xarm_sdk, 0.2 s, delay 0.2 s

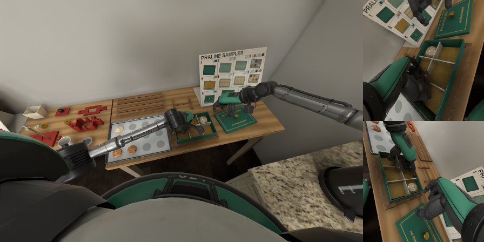R 472 -135 131, 0 1 -100, 45 89 0, 33, tips 15 14 124, 15 80 125, 6 44 74, -10 40 66, -22 39 60. L 412 25 55, 0 0 -100, -95 32 0, 25, tips 16 -19 106, 16 -75 108, 6 -44 67, -10 -41 59, -21 -41 53. Base. Head 8 56. Camera 73 10 611, 55 8 -83, 14 -99 0
right.set_servo_cartesian([471.9, -135.3, 131.3, 179.8, -0.3, 153.4])
right.set_gripper_position(291)
right.move_thumb(14.9, 13.7, 124.2)
right.move_index(14.7, 79.5, 125.1)
right.move_middle(6.5, 43.6, 74.2)
right.move_ring(-9.6, 40.0, 66.0)
right.move_little(-21.6, 39.3, 59.9)
left.set_servo_cartesian([412.4, 24.9, 54.8, 180.0, -0.3, -108.4])
left.set_gripper_position(220)
left.move_thumb(16.4, -19.3, 106.4)
left.move_index(16.3, -74.6, 107.5)
left.move_middle(6.1, -43.7, 66.6)
left.move_ring(-9.9, -41.2, 58.9)
left.move_little(-21.5, -41.0, 53.2)
base.move(0.0, 0.0, 0.0)
head.move(7.9, 55.6)

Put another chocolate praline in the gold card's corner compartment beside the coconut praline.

right.set_servo_cartesian([471.8, -135.2, 131.3, 179.8, -0.3, 153.4])
right.set_gripper_position(330)
right.move_thumb(14.9, 10.8, 124.2)
right.move_index(14.7, 82.5, 125.1)
right.move_middle(6.5, 43.7, 74.0)
right.move_little(-21.4, 39.3, 59.5)
left.set_servo_cartesian([412.4, 24.8, 54.6, 180.0, -0.3, -108.4])
left.set_gripper_position(250)
left.move_thumb(15.1, -16.7, 107.0)
left.move_index(16.3, -77.3, 107.4)
left.move_middle(6.1, -43.7, 66.5)
left.move_ring(-10.0, -41.3, 58.8)
left.move_little(-21.1, -41.0, 53.0)
base.move(0.0, 0.1, 0.0)
